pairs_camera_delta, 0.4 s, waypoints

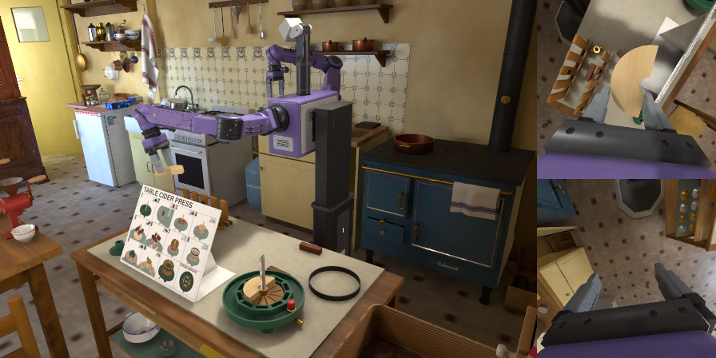R 39 -460 2091, 4 94 35, -63 30 -72, 94. L -395 -46 1478, 31 92 24, -34 34 -88, 56. Base. Camera 794, -4 -94 -35

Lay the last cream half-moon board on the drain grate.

R: position x=-1 y=+1 z=-1 rotation rx=+0.1 ry=+0.0 rz=+0.0 | L: position x=+1 y=+1 z=-2 rotation rx=+0.1 ry=+0.0 rz=+0.0 grip=-10 | base forward=+0 left=+0 turn_left=+10.8
